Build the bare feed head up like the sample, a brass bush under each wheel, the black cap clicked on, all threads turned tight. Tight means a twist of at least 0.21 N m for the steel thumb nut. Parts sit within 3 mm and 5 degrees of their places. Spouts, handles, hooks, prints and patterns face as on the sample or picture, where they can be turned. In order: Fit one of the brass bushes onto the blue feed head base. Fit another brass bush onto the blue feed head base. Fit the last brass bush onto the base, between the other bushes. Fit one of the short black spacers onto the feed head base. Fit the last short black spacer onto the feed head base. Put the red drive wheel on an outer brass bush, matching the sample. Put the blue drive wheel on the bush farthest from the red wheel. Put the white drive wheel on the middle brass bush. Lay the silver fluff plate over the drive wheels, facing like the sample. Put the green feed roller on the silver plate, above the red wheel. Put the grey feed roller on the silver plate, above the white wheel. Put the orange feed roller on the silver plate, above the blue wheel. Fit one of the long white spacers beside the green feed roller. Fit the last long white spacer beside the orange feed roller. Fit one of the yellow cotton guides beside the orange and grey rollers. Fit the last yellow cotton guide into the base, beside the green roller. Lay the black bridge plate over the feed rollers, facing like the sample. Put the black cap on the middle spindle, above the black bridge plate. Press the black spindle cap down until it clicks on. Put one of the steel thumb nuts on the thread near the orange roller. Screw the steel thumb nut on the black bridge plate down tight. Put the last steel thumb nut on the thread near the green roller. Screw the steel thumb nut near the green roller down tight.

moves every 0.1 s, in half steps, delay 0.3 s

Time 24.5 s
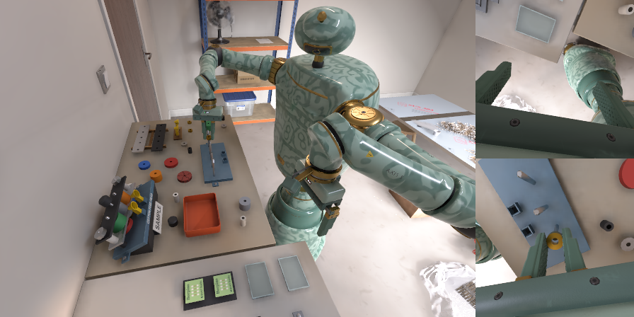C539 R469634442499598479400500506021e471577526 L540616335500600499467501594110e605582312

R504510499
R504514499
R502512500
R502508500
hold
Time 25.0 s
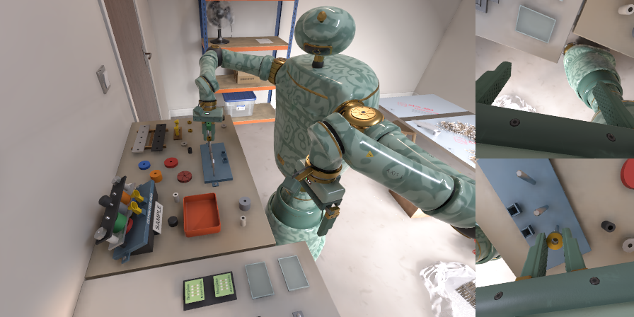C539 R469636442499598479400500506021e471578526 L540615335500600499467501594110e605582312

R502500498
hold
R502502498
R502518498
R502536498
R502548498
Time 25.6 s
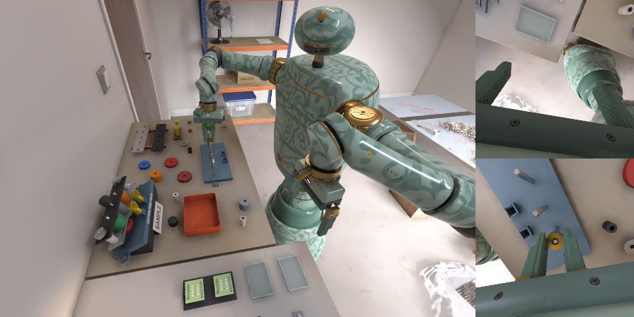C539 R469637442499598479400500506021e471579526 L540615335500600499467501594110e605582312

R502554498
R504554499
R504550499
R504538499
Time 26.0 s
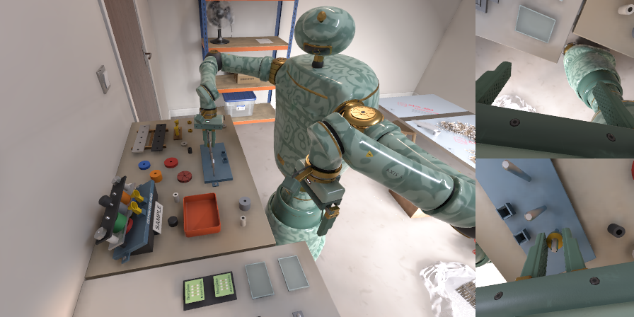C539 R469647442499598479400500506021e470585526 L540615335500600499467501594110e605582312

R504524499
hold
hold
hold
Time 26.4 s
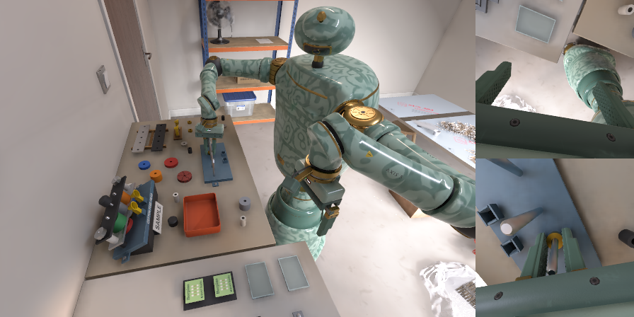C539 R469654442499598479400500506021e470589525 L540615335500600499467501594110e605582312

R504496499
R502480498
R502462498
R502454498
R502456498
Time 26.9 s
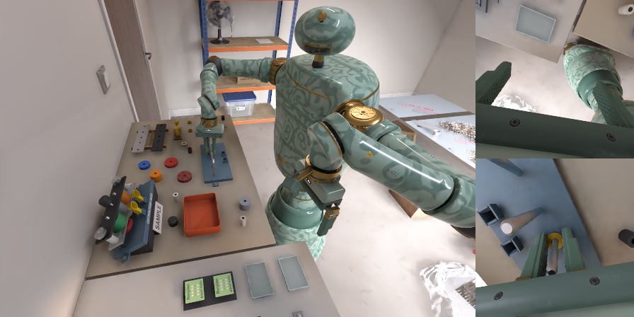C539 R469653442499598479400500506021e470588525 L540616335500600499467501594110e605583312

R502456498
R502454498
R502456498
R502460498
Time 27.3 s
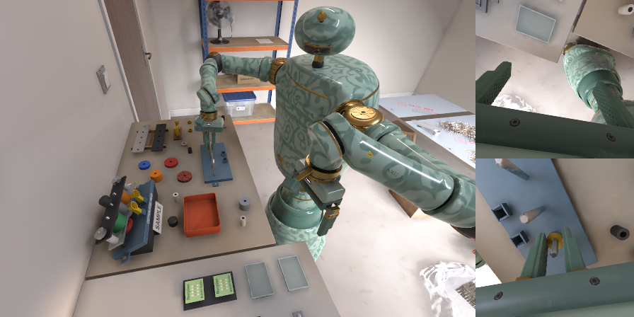C539 R469645442499598479400500506021e470583526 L540615335500600499467501594110e605582312

R502464498
R502478498
R500490498
hold
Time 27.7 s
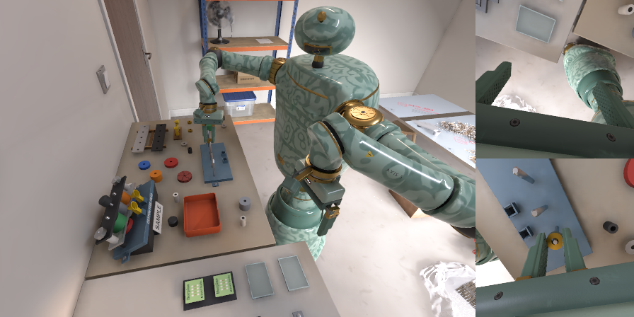C539 R469636442499598479400500506021e471578526 L540615335500600499467501594110e605582312

hold
R498504502
R495510503
R495514503
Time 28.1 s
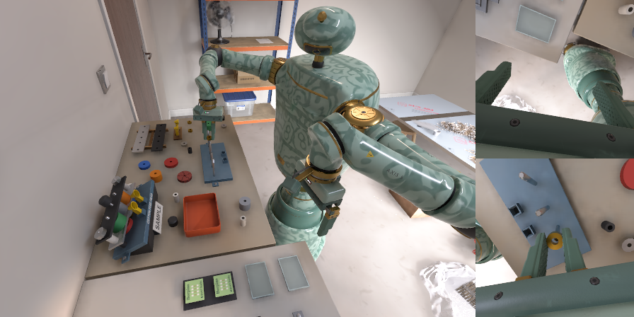C539 R469634442499598479400500506021e471577526 L540616335500600499467501594110e605582312

R498514502
hold
hold
hold
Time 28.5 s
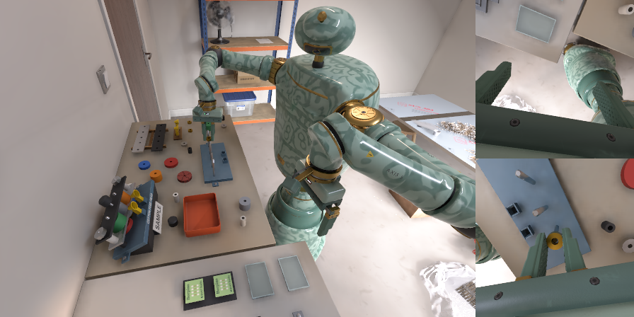C539 R469636442499598479400500506021e471579526 L541615335500600499467501594110e605582312

R496518499
R498536500
R498550500
R498554500
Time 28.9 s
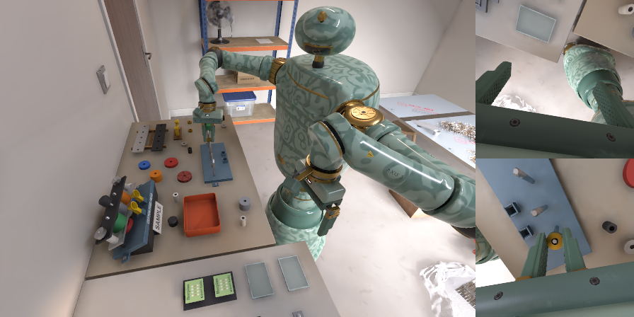C539 R469637442499598479400501505021e471580526 L541615335500600499467501594110e605582312

R498554500
R498550502
R498536502
R498522500
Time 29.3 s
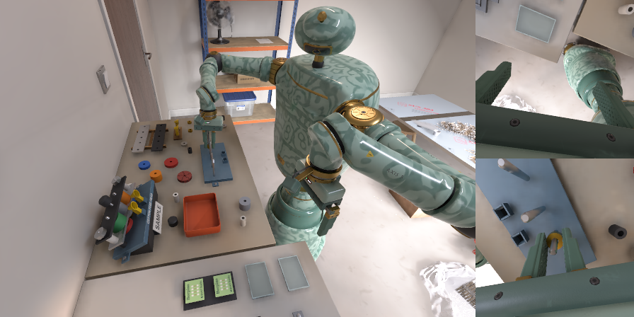C539 R469648442499598479400500506021e470587526 L541615335500600499467501594110e605582312

R498510500
hold
hold
R498496502
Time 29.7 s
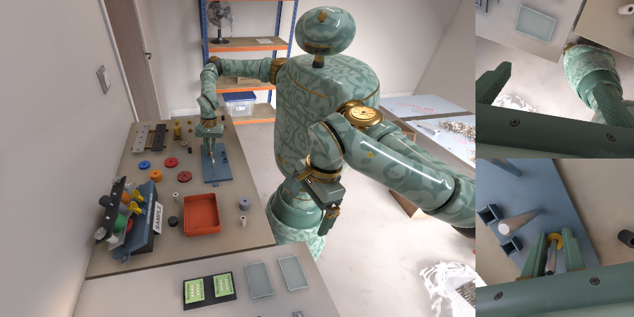C539 R469654442499598479400500506021e470590525 L541615335500600499467501594110e605582312

R498480502
R498462500
R498454500
R498454500
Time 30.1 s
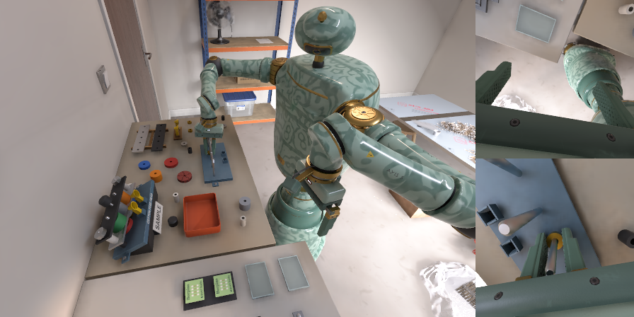C539 R469652442500598479400501506021e470589526 L540616335500600499467501594110e605583312

R496456499
R496456499
R496454499
R496458499
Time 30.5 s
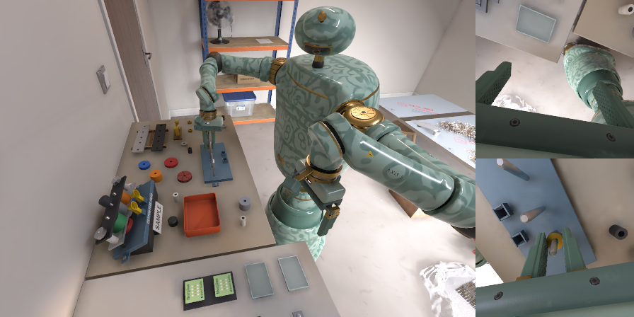C539 R469644442500598479400501506021e470583526 L540615335500600499467501594110e605582312

R496464499
R496478499
hold
hold
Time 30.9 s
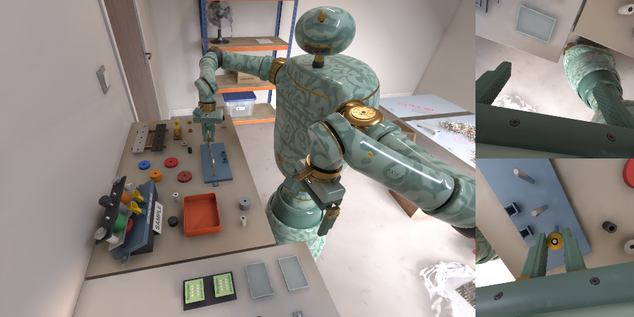C539 R469635442500598479400501506021e471579526 L541615335500600499467501594110e605582312

hold
R506502501
R508508502
R506516501
R504526501
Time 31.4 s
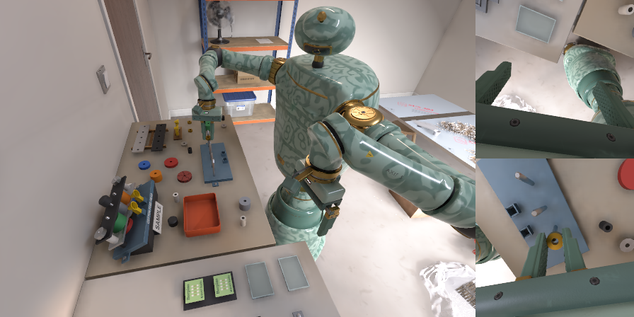C539 R468634442499598479400500506021e471578526 L540615335500600499467501594110e605582312

R502542500
R502556500
R502562500
R502560500
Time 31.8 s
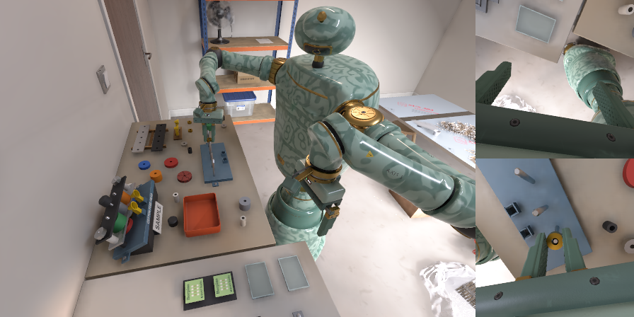C539 R469639442499598479400500506021e470582526 L540615335500600499467501594110e605582312

R502544500
R504526501
R504512501
hold
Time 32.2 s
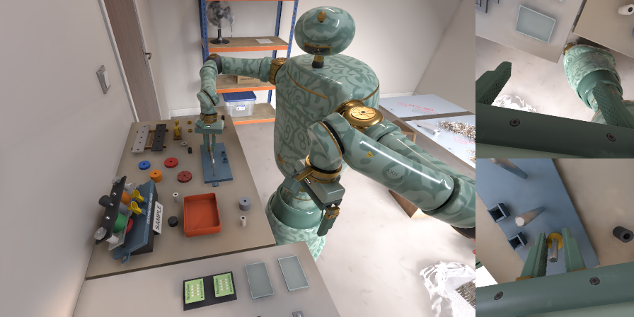C539 R469652442499598479400500506021e470589526 L540615335500600499467501594110e605582312

hold
R504504501500500498510
hold
hold
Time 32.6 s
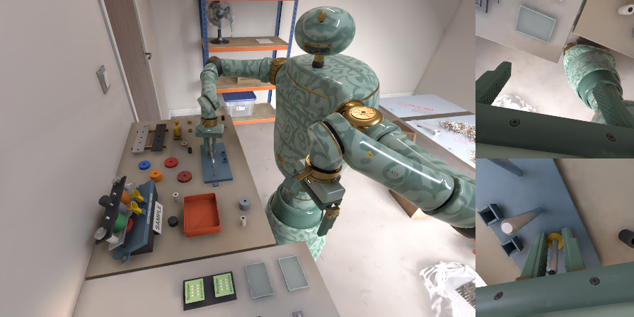C539 R469654442498598479400500506021e470590526 L540615335500600499467501594110e605582312

hold
R496492501
R496470501
R498442500
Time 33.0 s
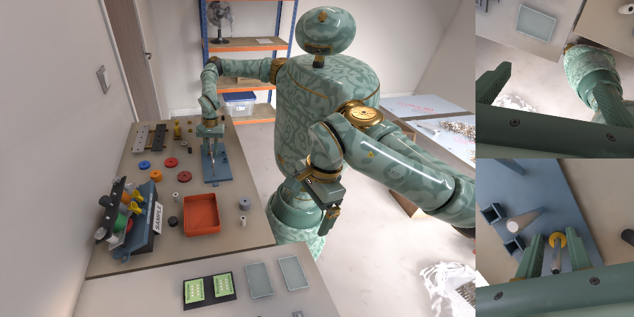C539 R470654442499598479400500506030e470590526 L541615335500600499467501594110e605582312

R500422500
R500410500502504500500e503438497
R500406500504508501500e505428495
R494410509506514499505
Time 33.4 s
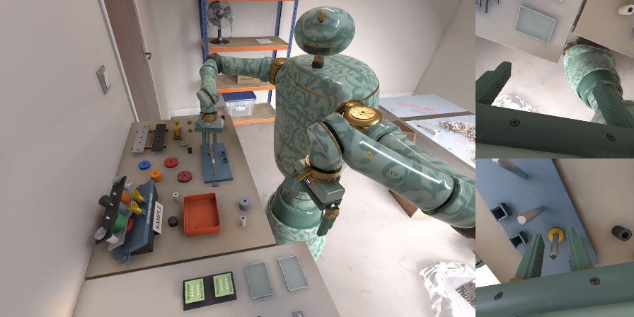C539 R469643442499598479400500506031e470583526 L540615335500600499467501594110e605582312

R484420527509518498500
R472454547509520498506
R459504567509520498500
R452538580509520498503
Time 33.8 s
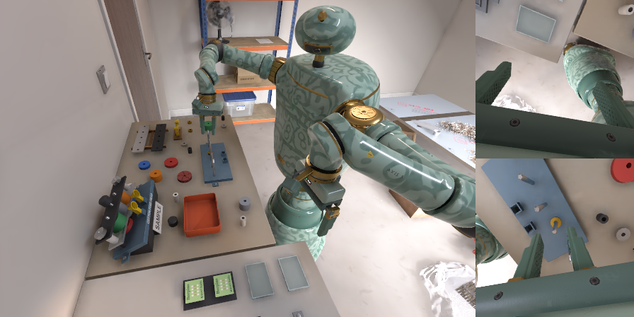C539 R468624445498599483401500515036e472569527 L540616335500600499467501594110e605582312

R451548584509520498500
R451548584509520498503
R453548584509522498500
R452546582509522498500
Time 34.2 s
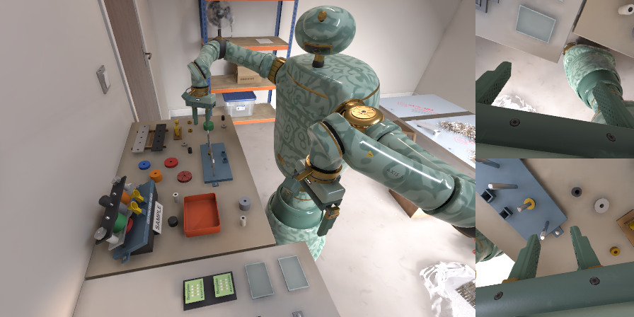C539 R458629460497599489405501530041e476572537 L540615335500600499467501594110e605582312

R452548582509520498500
R454548580509520498500
R455546578509520498500
R463544566507516497500
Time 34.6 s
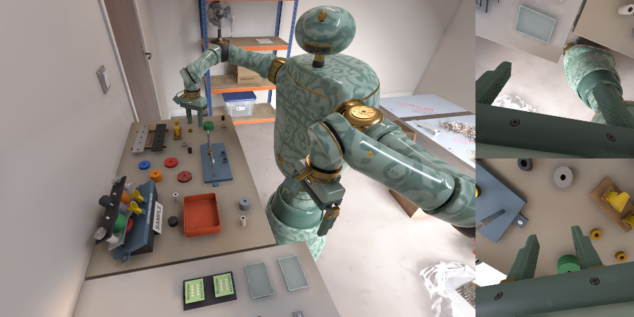C539 R447639478499600495410501545044e480578545 L540615335500600499467501594110e605582312

R476540544504510499500
R487528522
R496512507
hold
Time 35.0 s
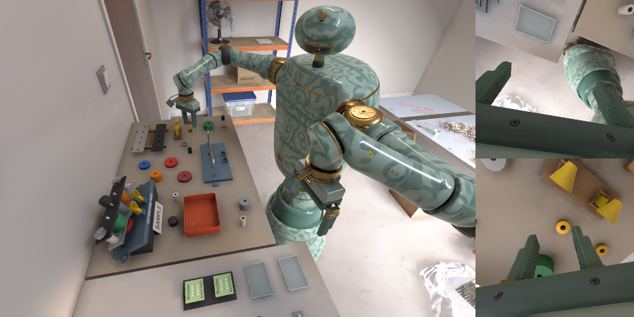C539 R439649492501600500416501555044e482583549 L540615335500600499467501594110e605582312

hold
R500518498500500500488
R499534496
R500534498
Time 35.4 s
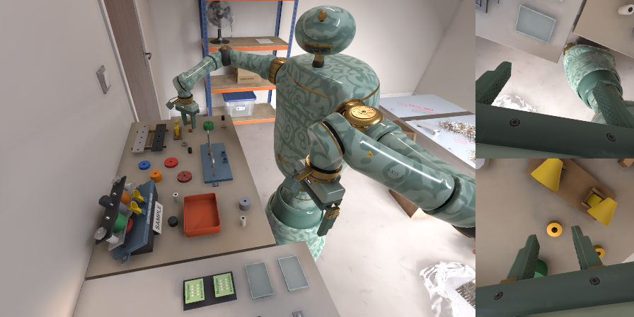C539 R438651493500600500416500555044e482583549 L540615335500600499467501594110e605582312

R500520500
R502508500
hold
R500500500
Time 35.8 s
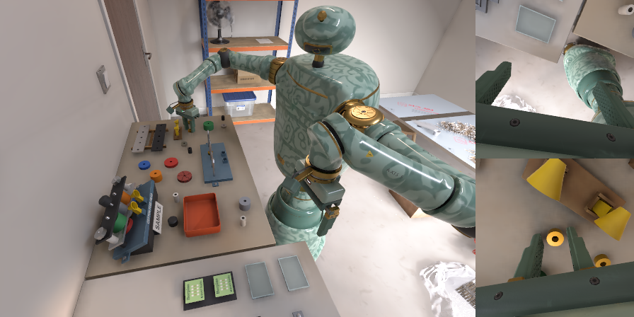C539 R438657492500600500417500555032e482586548 L540616335500600499467501594110e605582312

R500500500500500500482
hold
hold
hold
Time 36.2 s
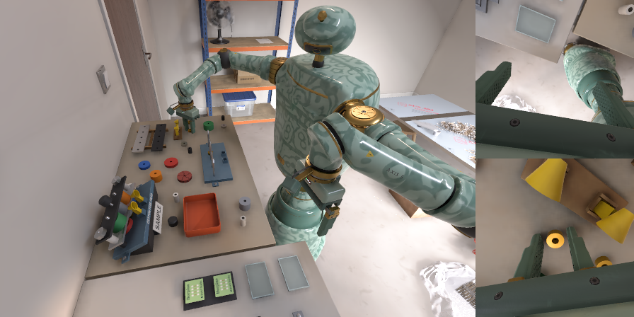C539 R438657492500600500417500555021e481586548 L540615335500600499467501594110e605582312

R502496498500500500492
R506480489
R512462474
R525452448
R537452424500500500500
R544454411e473464453
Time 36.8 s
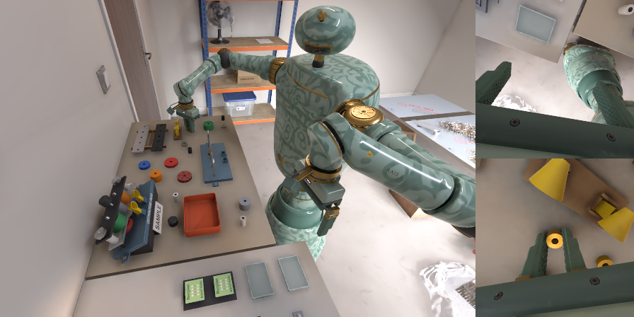C539 R439655490500600500417500555021e481584547 L540615335500600499467501594110e605582312

R544456407
R544456409
R546456410
R544456407
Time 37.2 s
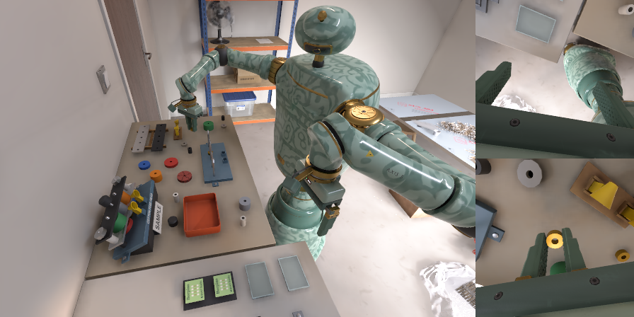C539 R447645474500600500417500555021e476578538 L540615335500600499467501594110e605582312

R544458407
R544458409
R544456409498500502500
R544458409
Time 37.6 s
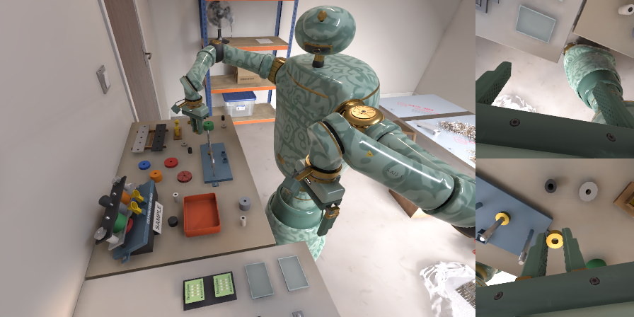C539 R457636454500600501416500555021e471570522 L540615335500600499467501594110e605582312

R546464410
R543482415
R537504424
R525526450
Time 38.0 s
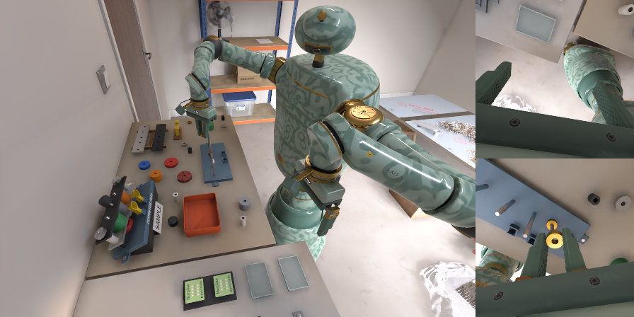C539 R467627435500600500416499555021e470562504 L540615335500600499467501594110e605582312

R513538476
R503530495
R500514502
R502506502
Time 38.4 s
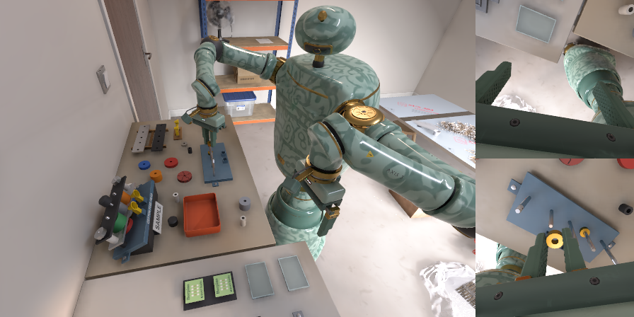C539 R474629421500600501416500555021e470564492 L540616335500600499467501594110e605582312

hold
hold
hold
R500508502
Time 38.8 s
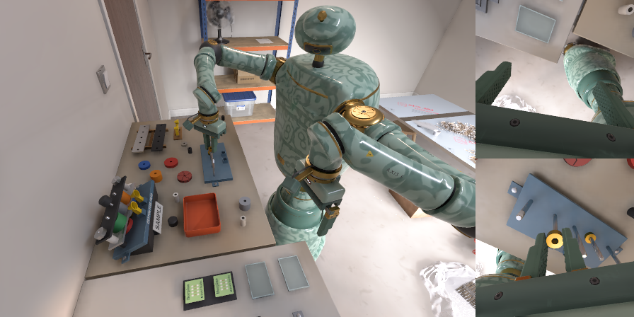C539 R474633421500600500416500555021e470565492 L540615335500600499467501594110e605582312

R500516502
R500518502
R500518502
R500526502
R502536500
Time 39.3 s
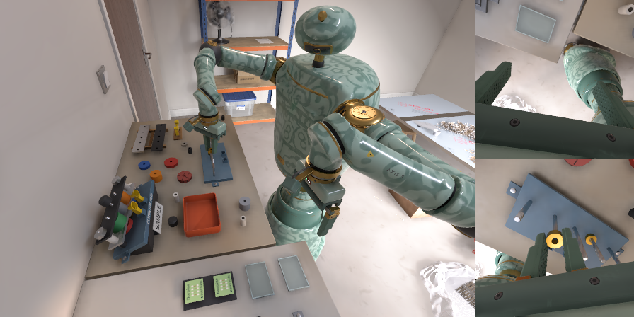C539 R474635421500600500416500555021e469567492 L540616335500600499467501594110e605582312

R502546500
R502554500
R502554500
R502548500
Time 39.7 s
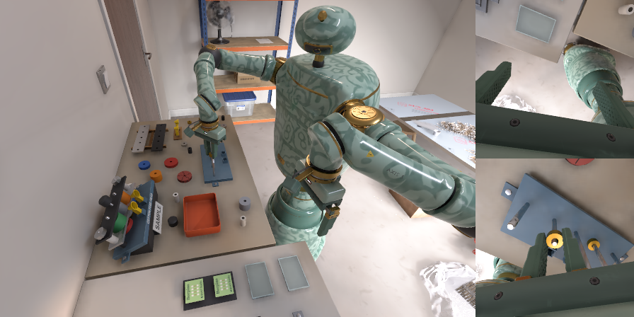C539 R474642421500600500417500555021e468572492 L540615335500600499467501594110e605582312

R502534500
R500522502
R500510502
hold
